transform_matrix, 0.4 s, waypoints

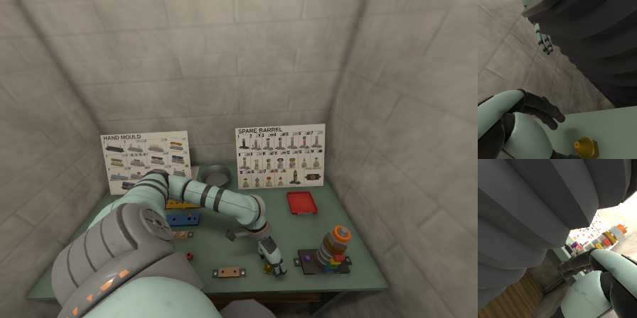R 154 -175 13, 24 27 -93, 51 78 36, 81, tips 13 -10 103, 18 89 104, 3 90 105. L 272 151 58, 0 0 -100, 6 100 0, 43, tips 13 -12 104, 20 -67 106, 5 -67 105. Base. Head 45 36. Camera 90 62 637, 53 57 -63, 70 -71 -5
right matrix: -0.826 0.509 0.242 0.154 0.562 0.781 0.272 -0.175 -0.050 0.360 -0.931 0.013; gripper: 0.081; thumb: 0.013 -0.010 0.103; index: 0.018 0.089 0.104; middle: 0.003 0.090 0.105
left matrix: -0.998 0.056 0.004 0.272 0.056 0.998 -0.002 0.151 -0.005 -0.002 -1.000 0.058; gripper: 0.043; thumb: 0.013 -0.012 0.104; index: 0.020 -0.067 0.106; middle: 0.005 -0.067 0.105
base: 0.000 0.000 0.000
head: 0.784 0.628

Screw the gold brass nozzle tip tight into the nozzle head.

right matrix: -0.826 0.509 0.241 0.154 0.562 0.781 0.273 -0.175 -0.049 0.361 -0.931 0.013
left matrix: -0.998 0.064 -0.008 0.273 0.064 0.998 -0.002 0.151 0.008 -0.003 -1.000 0.014; index: 0.020 -0.068 0.106; middle: 0.005 -0.068 0.105
head: 0.782 0.628
